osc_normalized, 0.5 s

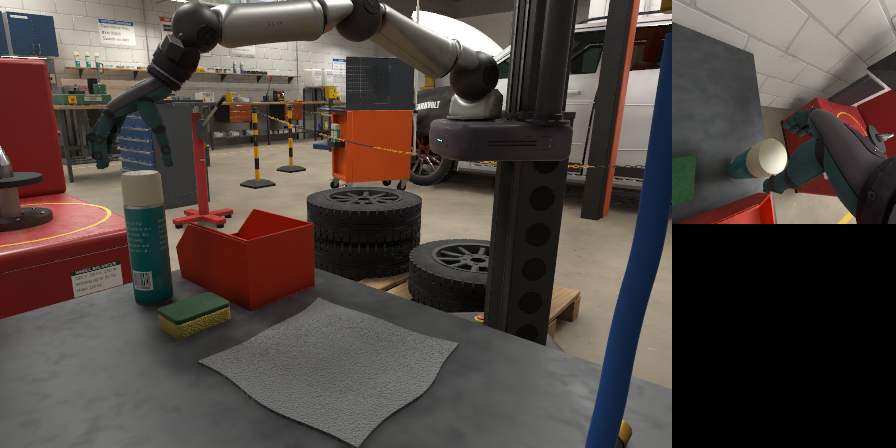R 742 396 250, 0 0 -100, 99 17 0, 87, tips 15 -4 125, 21 98 125, 4 98 125, -12 99 122, -28 99 105. Camera 430 1182 346, -3 -97 -26, -100 3 0

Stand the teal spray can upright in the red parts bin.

[-0.025, -0.002, -0.281, 0.000, 0.000, 0.000, -0.82, 0.000, 0.000, 0.000, 0.000, 0.000, 0.000, 0.000, 0.000, 0.000, 0.000, 0.000, 0.000, 0.000, 0.000, 0.000]
